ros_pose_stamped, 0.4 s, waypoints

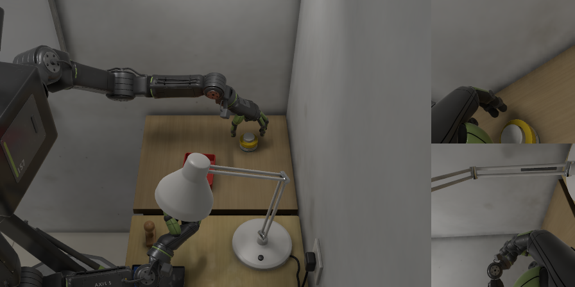R 456 62 200, -22 75 62, 83 48 -29, 76, tips 15 1 124, 23 93 126, 7 93 125, -10 41 66, -21 39 60. L 571 467 69, 1 0 -100, -95 -31 -1, 78, tips 15 0 125, 24 -93 126, 6 -93 125, -10 -40 66, -21 -39 59. Base. Camera 709 -766 1281, -14 69 -71, 98 19 0
right_pose: {position: {x: 0.4556, y: 0.0623, z: 0.2002}, orientation: {x: -0.321, y: -0.294, z: -0.393, w: 0.810}}
right_gripper: {position: 0.0763}
right_thumb: {thumb_x: 0.0147, thumb_y: 0.0014, thumb_z: 0.1245}
right_index: {index_x: 0.0234, index_y: 0.0927, index_z: 0.1255}
right_middle: {middle_x: 0.0065, middle_y: 0.0927, middle_z: 0.1251}
right_ring: {ring_x: -0.0097, ring_y: 0.0407, ring_z: 0.0664}
right_little: {little_x: -0.0210, little_y: 0.0386, little_z: 0.0598}
left_pose: {position: {x: 0.5708, y: 0.4668, z: 0.0693}, orientation: {x: -0.808, y: 0.589, z: -0.005, w: 0.004}}
left_gripper: {position: 0.0782}
left_thumb: {thumb_x: 0.0151, thumb_y: -0.0001, thumb_z: 0.1248}
left_index: {index_x: 0.0242, index_y: -0.0930, index_z: 0.1256}
left_middle: {middle_x: 0.0061, middle_y: -0.0935, middle_z: 0.1253}
left_ring: {ring_x: -0.0102, ring_y: -0.0405, ring_z: 0.0660}
left_little: {little_x: -0.0212, little_y: -0.0393, little_z: 0.0592}
base: {forward: 0.0000, left: 0.0000, turn_left: 0.000}

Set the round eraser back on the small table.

right_pose: {position: {x: 0.4543, y: 0.0625, z: 0.2008}, orientation: {x: -0.320, y: -0.294, z: -0.394, w: 0.810}}
right_gripper: {position: 0.0764}
right_thumb: {thumb_x: 0.0148, thumb_y: 0.0015, thumb_z: 0.1245}
right_index: {index_x: 0.0234, index_y: 0.0929, index_z: 0.1247}
right_middle: {middle_x: 0.0066, middle_y: 0.0925, middle_z: 0.1250}
right_little: {little_x: -0.0207, little_y: 0.0386, little_z: 0.0598}
left_pose: {position: {x: 0.5178, y: 0.4467, z: 0.1486}, orientation: {x: -0.797, y: 0.580, z: -0.101, w: 0.131}}
left_gripper: {position: 0.0786}
left_thumb: {thumb_x: 0.0155, thumb_y: 0.0003, thumb_z: 0.1249}
left_index: {index_x: 0.0242, index_y: -0.0929, index_z: 0.1256}
left_ring: {ring_x: -0.0102, ring_y: -0.0411, ring_z: 0.0659}
left_little: {little_x: -0.0208, little_y: -0.0394, little_z: 0.0593}
base: {forward: -0.0001, left: 0.0000, turn_left: 0.000}
